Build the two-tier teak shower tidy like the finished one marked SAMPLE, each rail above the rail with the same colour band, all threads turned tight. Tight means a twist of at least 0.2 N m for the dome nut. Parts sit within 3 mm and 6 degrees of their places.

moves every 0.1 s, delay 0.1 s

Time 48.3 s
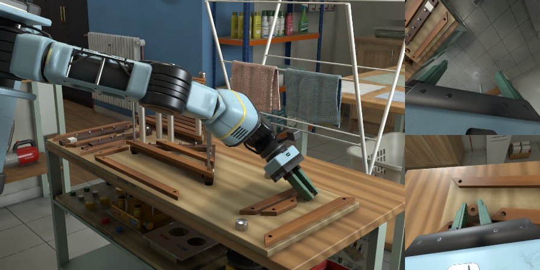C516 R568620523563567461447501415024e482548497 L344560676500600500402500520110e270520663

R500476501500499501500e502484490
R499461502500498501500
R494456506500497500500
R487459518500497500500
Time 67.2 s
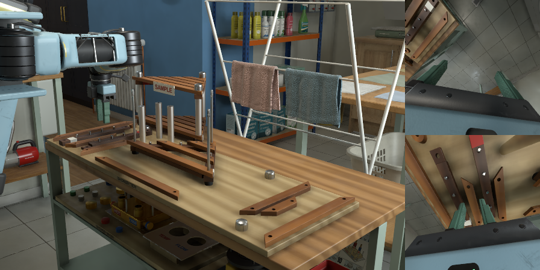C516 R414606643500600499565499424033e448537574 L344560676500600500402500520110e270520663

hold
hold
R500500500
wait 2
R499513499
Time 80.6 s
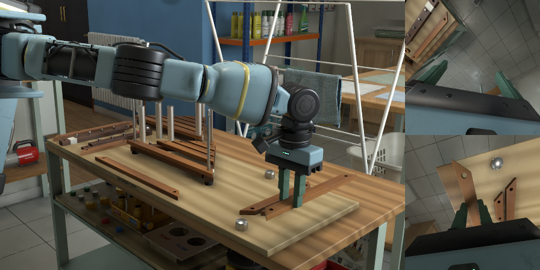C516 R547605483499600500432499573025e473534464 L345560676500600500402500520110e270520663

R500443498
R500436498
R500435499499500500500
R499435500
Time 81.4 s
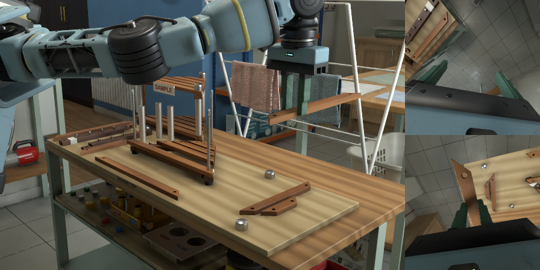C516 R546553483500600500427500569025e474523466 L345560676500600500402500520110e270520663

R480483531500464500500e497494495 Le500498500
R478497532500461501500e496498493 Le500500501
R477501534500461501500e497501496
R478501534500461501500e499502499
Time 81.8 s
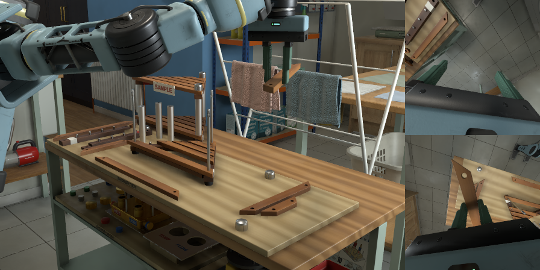C516 R537543495501600499403501525025e473521465 L344560676500600500402500520110e270519663

R478500534500461501500
R478501534500461501500
R478501533501461501500
R478501534501461501500
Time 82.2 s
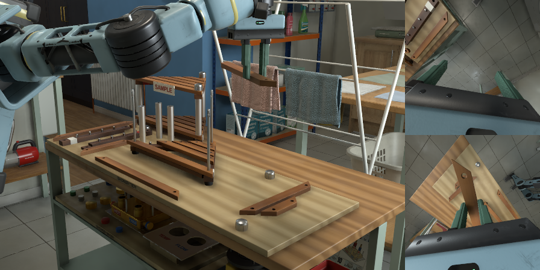C516 R527544510500600498406500467025e473521465 L344560676500600500402500520110e270520663

R478500534500462500500e503495507 Le500500501
R478500534500461500500e503493509
R478500534501461501500
R478500533500462501500
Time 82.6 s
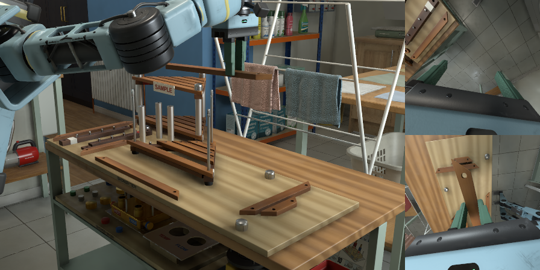C516 R517544524501600498441499419025e474520468 L344560676500600500402500520110e270520663

R478500533500462500500
R478500534500461500500
R478500534500461501500
R478500534500461501500e504492518
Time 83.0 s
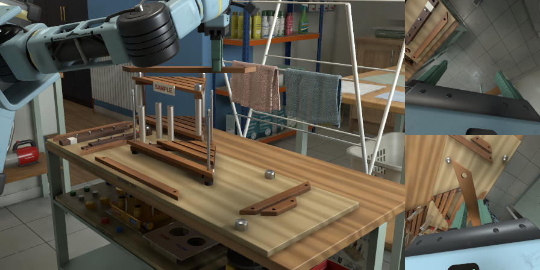C516 R508544539501600497496497400025e477518474 L344560676500600500402500520110e270520663

R478501534501461501500e505491519
R478500533501462500500e505492521
R478500533500462500500e505492523
R478500533500461501500
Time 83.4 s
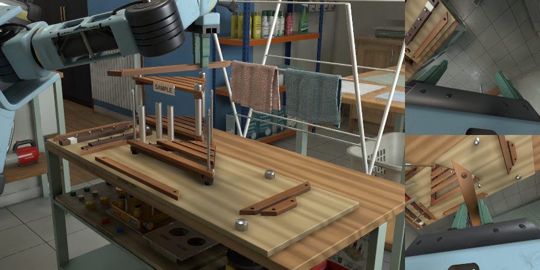C516 R498544554501600498553497415025e479514483 L344560676500600500402500520110e270520663

R478500534500462501500
R478501534500461500500
R478500534500461500500
R478499533500462500500
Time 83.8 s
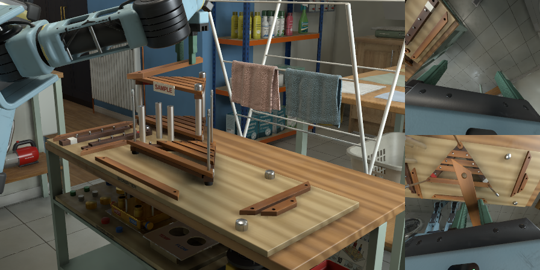C516 R488545568502600498592497460025e481512495 L344560676500600500402500520110e270520663

R478500533500462501500e500494530
R478500533500462501500e498493531
R478502533500461500500e498497531
R478509533501461500500e497500532
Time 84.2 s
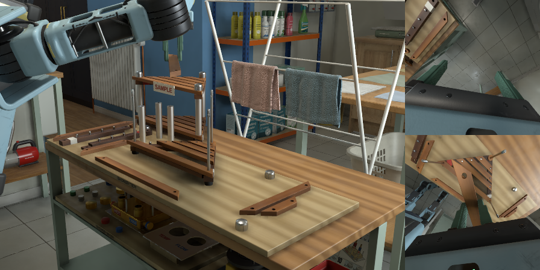C516 R478545583501600498598499517025e481509509 L344560676500600500402500520110e270520663

R479522531500464500500
R485537523500474500500
R492559512499485500500
R497564505501493500500
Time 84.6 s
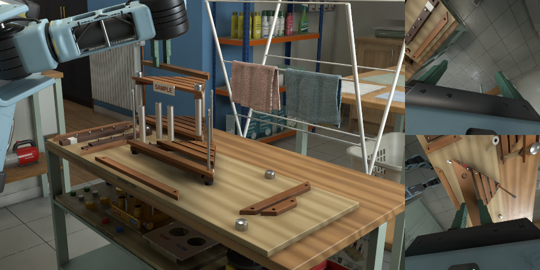C516 R469555596502600498577500564025e480513521 L344560676500600500402500520110e270519663

R500564501
R501564499e503526500
R500564499e502525501
R500559499e501525503
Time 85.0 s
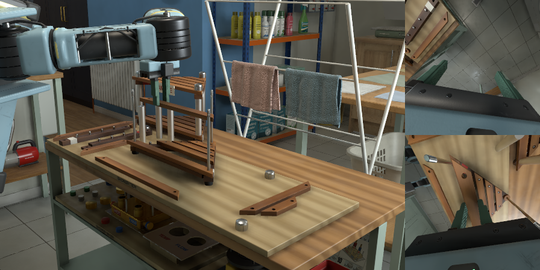C516 R469583597502600499573500569025e482525521 L345560676500600500402500520110e270520663

R500552500
R501537500
R500524499
R500512500
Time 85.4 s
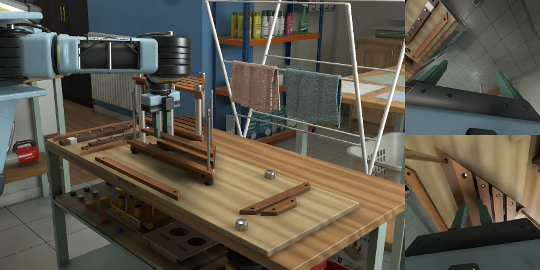C516 R468605597501600499573500569025e482535522 L345560676500600500402500520110e270520663

R500504500
hold
hold
hold
R501504500
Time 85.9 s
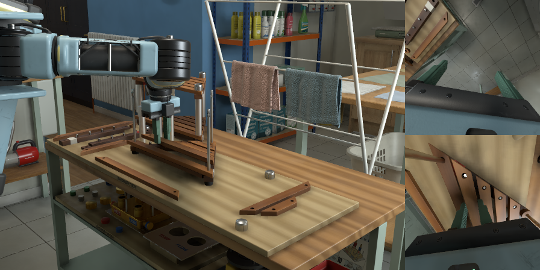C516 R468609597502600499573499568025e482537522 L344560676500600500402500520110e270520663

R501507499499501500500
R500508499
R500506500500500500500
R500504500
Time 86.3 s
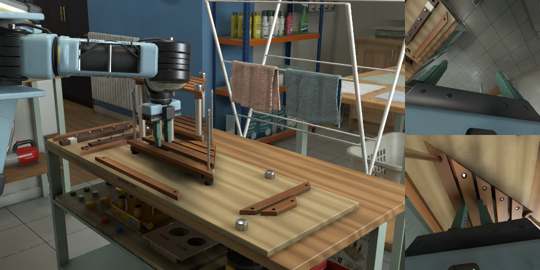C516 R469611597501600499573500568025e482538523 L344560676500600500402500520110e270520663

hold
R500501500
hold
R500501500500500500510
hold
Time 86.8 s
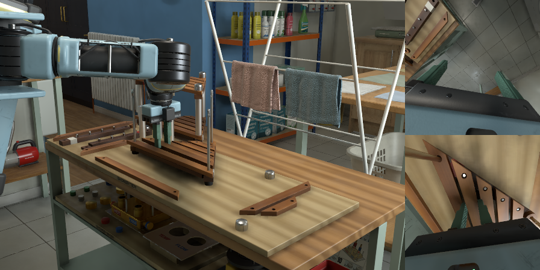C516 R469612597501600499573500568025e482538523 L344560676500600500402500520110e270520663

hold
hold
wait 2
R500494504500505499500
R501486510500512499500
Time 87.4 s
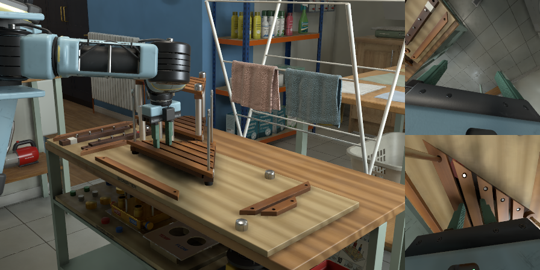C516 R469612597501600499574500567035e482538523 L344560676500600500402500520110e270520663

R502480519500522500500
R503478527500530500497
R503474534500536500500
R503473537501540500500e489487533
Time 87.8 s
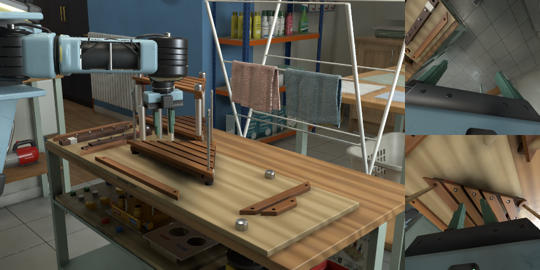C516 R469603606501600498593499536032e480536529 L344560676500600500402500520110e270520663

R503472539501541500500
R504471540500541500500
R504474540500541500500
R503480538501540499500
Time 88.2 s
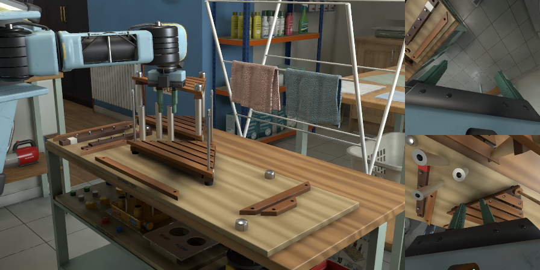C516 R471590624500600498597499475032e474531545 L344560676500600500402500520110e270520663

R503487532501536499500
R502495525500530499500
R502504516500520499500
R501509509501510500500
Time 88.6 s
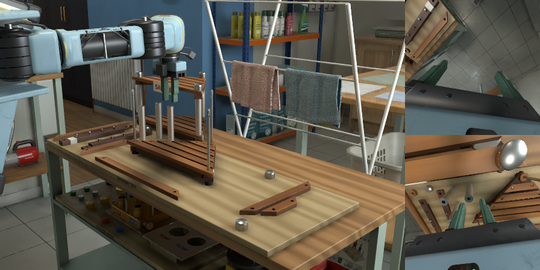C516 R471586636500600498572499431032e465529559 L344560676500600500402500520110e270520663

R501507504501504500500
hold
hold
hold
hold
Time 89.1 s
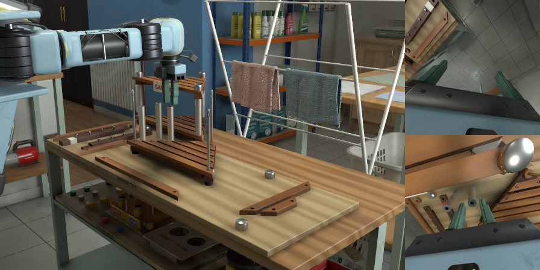C516 R472588638500600499568499427032e463530561 L344560676500600500402500520110e270520663

R499513500
R499524500500499500500
R499527500
R500521501
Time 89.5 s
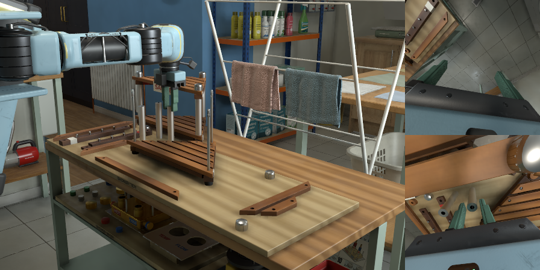C516 R471595638500600499569499427032e462533561 L344560676500600500402500520110e270520663

R499513500
R500504500
hold
R500500500500500500468
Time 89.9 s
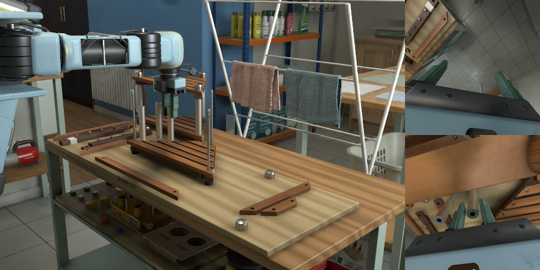C516 R471599638500600499569499427032e462536562 L344560676500600500402500520110e270520663

hold
hold
R500500500
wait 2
R500487500
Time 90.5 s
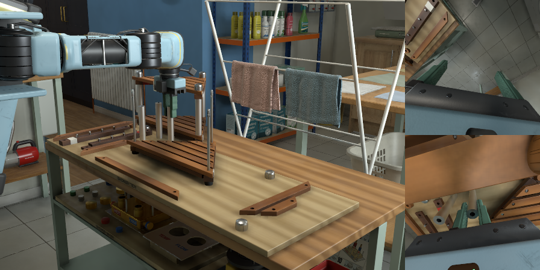C516 R471600638500600499569499427022e462536562 L344560676500600500402500520110e270520663

R500474499
R502464498500501500500
R505462494
R513460486500503500500
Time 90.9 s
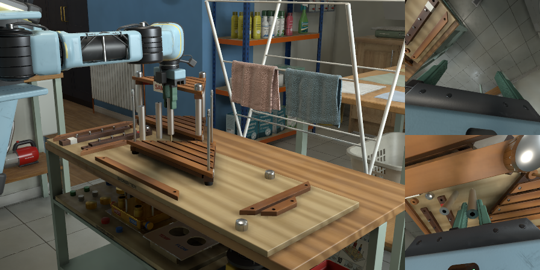C516 R472590638501600499568499427022e463531561 L344560676500600500402500520110e270520663

R521462477499506500500
R527459470499507501500
R530456467500507501500
R530455465500508500500
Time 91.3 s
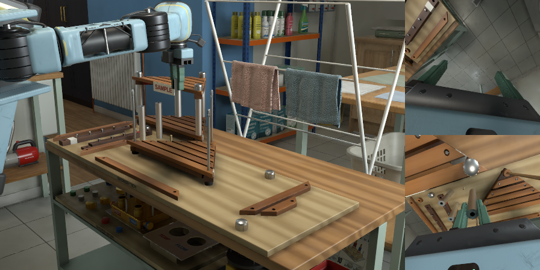C516 R480573629501600499563499422022e469522552 L344560676500600500402500520110e270520663

R530454465500508500500
R530455467500507500500
R528458469499507500500
R523466474499506500500
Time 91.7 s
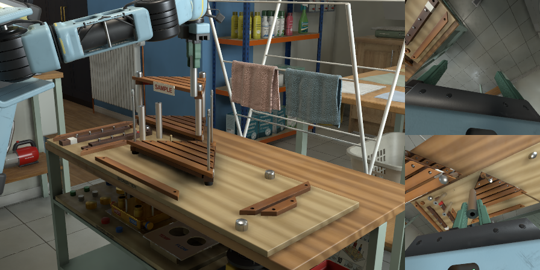C516 R494553614500600499553499415022e474513540 L344560676500600500402500520110e270520663

R518476480500504500500
R511493488500503500500
R505507495
R501509499
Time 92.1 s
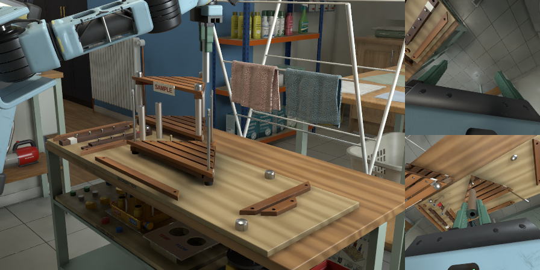C516 R502542605500600499547499412022e475509535 L344560676500600500402500520110e270520663

R501503500
R500500500
hold
hold
hold
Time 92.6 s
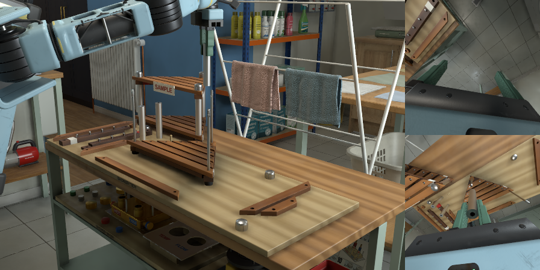C516 R502544605500600499547499412022e476510535 L344560676500600500402500520110e270520663

R507503504
R513506507
R509508506
R503508502500500499500
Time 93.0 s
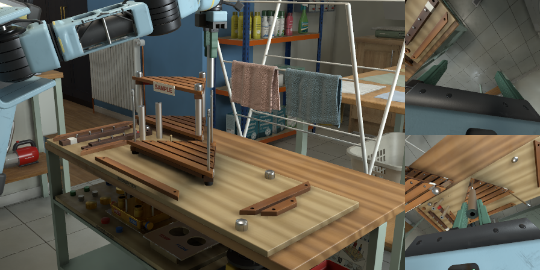C516 R505546606500600499547499412022e475510538 L344560676500600500402500520110e270520663

R500507500
R500506500
R500506500
R500505500
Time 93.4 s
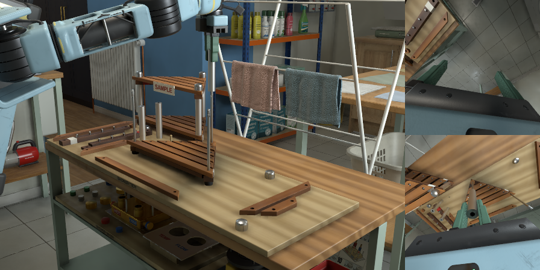C516 R505549607501600499547499412022e475512538 L344560676500600500402500520110e270520663

R500503500
hold
hold
hold
R500512500
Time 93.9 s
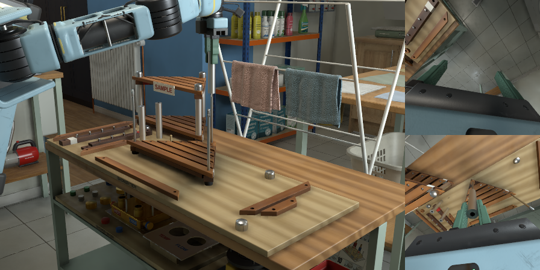C516 R506551607501600499547499412022e475513538 L344560676500600500402500520110e270520663

R501527500e504509495
R501539500
R500543500
R500548500
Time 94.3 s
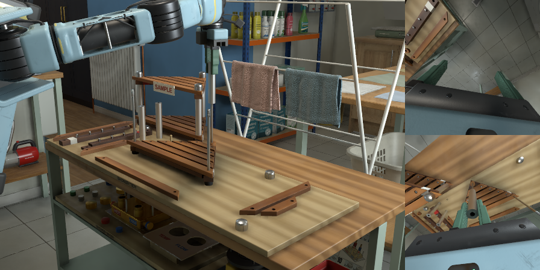C516 R506560607501600499547499412022e477516536 L344560676500600500402500520110e270520663

R500546500
R500543500
R500538500
R500528500
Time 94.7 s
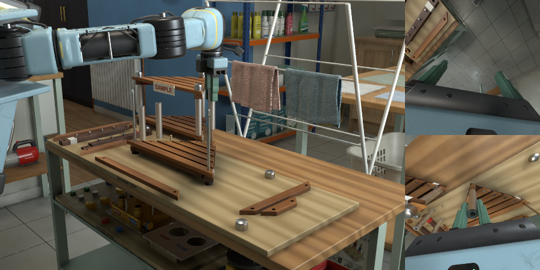C516 R506581607500600499547499412022e479526534 L344560676500600500402500520110e270520663

R500518500
R500508500
hold
hold
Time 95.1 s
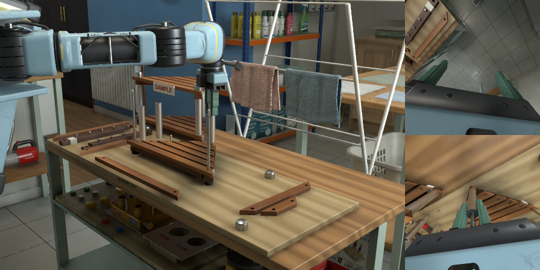C516 R506590607500600499547499412022e479530534 L344560676500600500402500520110e270520663

R500500500500500500510
hold
hold
hold
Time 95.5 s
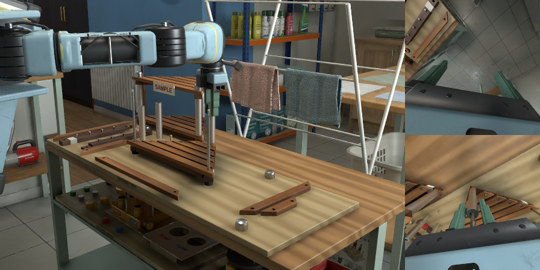C516 R506590607500600499547499412032e479530534 L344560676500600500402500520110e270520663

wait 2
R500487500
R500473500
R500457500
R500450500
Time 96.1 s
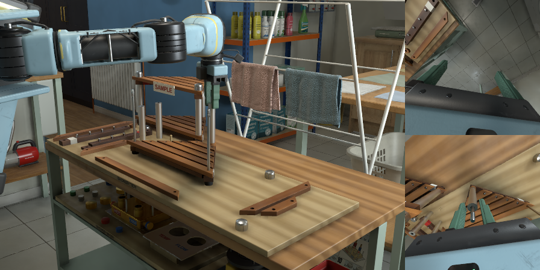C516 R506582607500600499547499412032e479528534 L345560676500600500402500520110e270520663

R499451501
R496460502
R486475508
R474488515
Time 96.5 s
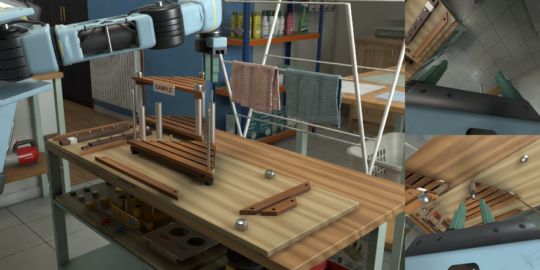C516 R504562607501600499547499412032e477519535 L344560676500600500402500520110e270520663

R460497522
R452499527
R446500530e489494521
R444503531500499501500
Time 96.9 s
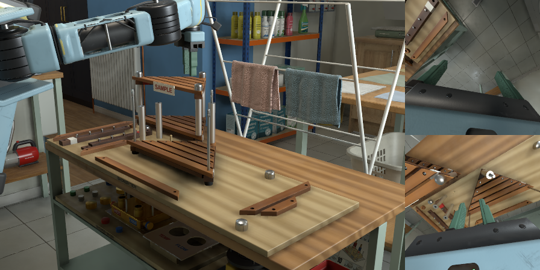C516 R486561617501600499547499412032e475517540 L344560676500600500402500520110e270520663

R446510530
R448521528
R453532525
R459541522
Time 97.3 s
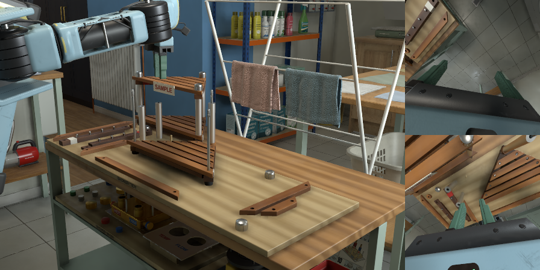C516 R462567630500600499548499412032e469517551 L344560676500600500402500520110e270520663

R466543519
R473538515500500500500
R484528509
R493520504
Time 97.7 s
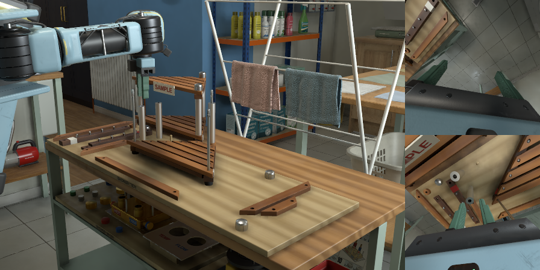C516 R449584637500600499548499412032e463526560 L344560676500600500402500520110e270520663

R498510501
hold
R500500501
hold
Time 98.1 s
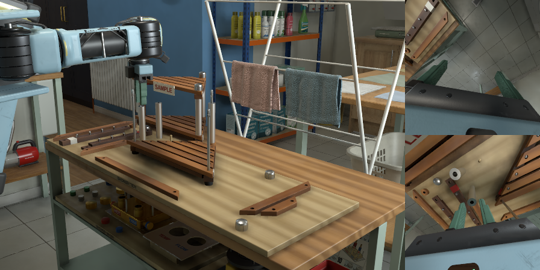C516 R448588638500600499548499412032e462529562 L345560676500600500402500520110e270520663

R500500500
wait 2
R500512500
R500525501
R499528501
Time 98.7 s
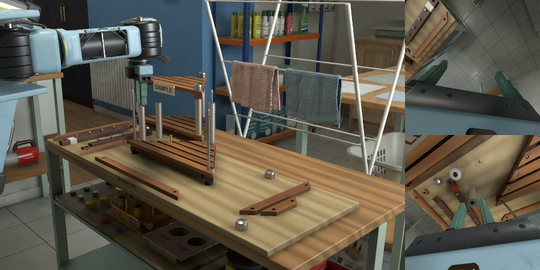C516 R448590638500600499548499412032e462530562 L344560676500600500402500520110e270520663

R500521500
R500512500
R500504500
hold
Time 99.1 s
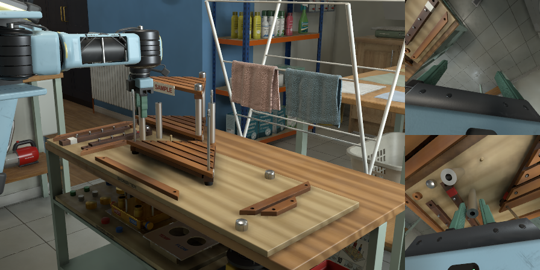C516 R447599638500600499548499412032e461535562 L344560676500600500402500520110e270520663

R500500500500501500469
hold
hold
hold
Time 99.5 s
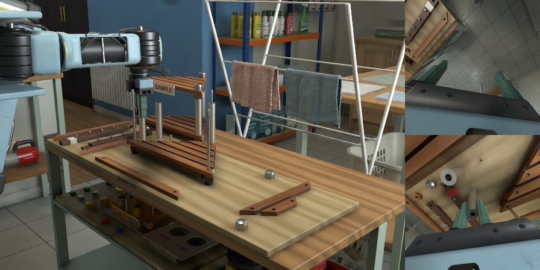C516 R447599638500600499547499412021e461535563 L344560676500600500402500520110e270520663

hold
hold
R501487499
R502475496
R508471485500503500500
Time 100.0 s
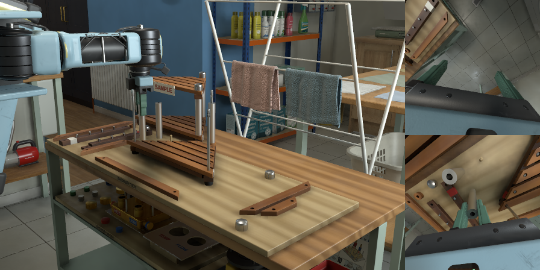C516 R448596638500600499547499412021e461534562 L344560676500600500402500520110e270520663

R516475472499507500500
R523473462500510501500
R527472454500511501500
R528472449500512500500e527482449
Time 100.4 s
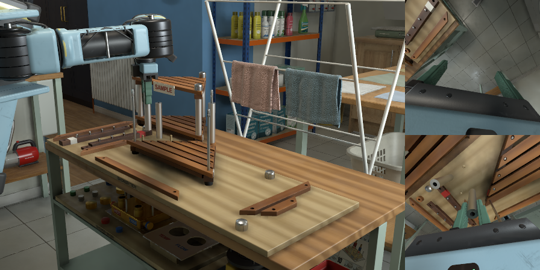C516 R456584625500600500537500407021e470527551 L344560676500600500402500520110e270520663

R528472448499513500500
R528472449499513501500
R529471450499512501500
R529472448499513500500
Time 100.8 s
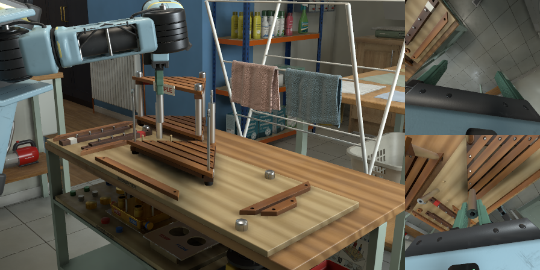C516 R468571603500600500518500402021e480521528 L344560676500600500402500520110e270520663

R529471448499513500500
R529471449499512500500
R529472449499512500500e499493454
R529472449500513500500e496493455
